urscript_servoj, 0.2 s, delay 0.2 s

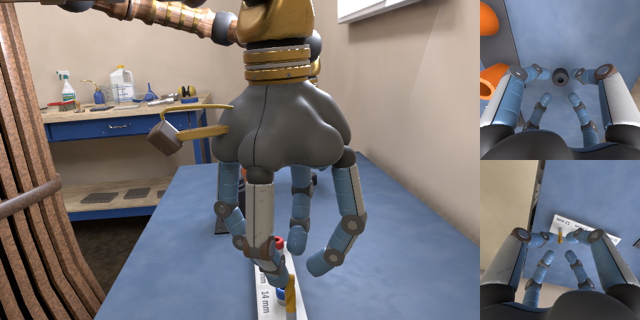R joints 48 73 -90 92 73 -91 -38, 727 -268 127, 0 0 -100, 13 99 0, 40, tips 0 -30 179, 30 0 179, 0 29 179, -30 0 179. L joints 51 75 -102 98 73 -80 -67, 679 271 60, 0 0 -100, 45 89 0, 61, tips 0 40 179, 40 0 179, 0 -40 179, -40 0 179. Torso joints 390. Camera 795 -589 330, -31 91 -28, 95 30 -9
servoj([0.8325, 1.2786, -1.5681, 1.6125, 1.2749, -1.5815, -0.6664]) # right
rq_move(203) # right
set_thumb([0.000, -0.030, 0.179]) # right
set_index([0.030, 0.000, 0.179]) # right
set_middle([0.000, 0.029, 0.179]) # right
set_ring([-0.030, 0.000, 0.179]) # right
servoj([0.8987, 1.3146, -1.7806, 1.7101, 1.2811, -1.4020, -1.1756]) # left
rq_move(176) # left
set_thumb([0.000, 0.040, 0.179]) # left
set_index([0.040, 0.000, 0.179]) # left
set_middle([0.000, -0.040, 0.179]) # left
set_ring([-0.040, 0.000, 0.179]) # left
set_torso([0.390])

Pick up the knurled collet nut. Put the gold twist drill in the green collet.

servoj([0.8298, 1.2635, -1.5990, 1.5962, 1.2579, -1.5475, -0.6696]) # right
rq_move(202) # right
set_thumb([0.000, -0.031, 0.179]) # right
set_middle([0.000, 0.030, 0.179]) # right
set_ring([-0.029, 0.000, 0.179]) # right
servoj([0.8920, 1.2867, -1.8027, 1.6797, 1.2547, -1.3771, -1.1868]) # left
set_middle([0.000, -0.041, 0.179]) # left
set_torso([0.391])
